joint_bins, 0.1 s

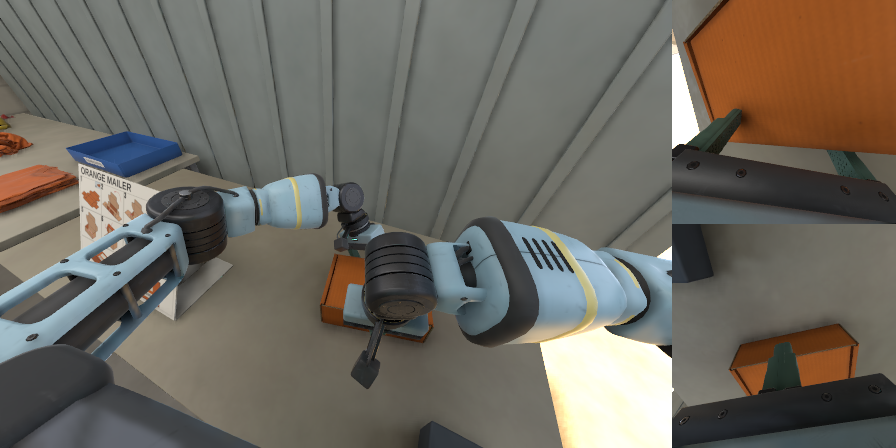R joints 115 14 -90 116 77 -92 98, 395 7 134, 18 2 -98, -8 100 0, 0. L joints 111 16 -99 59 121 -67 9, 592 29 64, -17 -49 -86, 37 77 -51, 106. Torso joints 400. Base. Camera 198 24 534, 73 22 -64, 28 -96 0

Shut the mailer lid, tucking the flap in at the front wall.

128 128 128 128 128 128 128 0 128 128 128 128 128 128 128 245 128 128 128 128
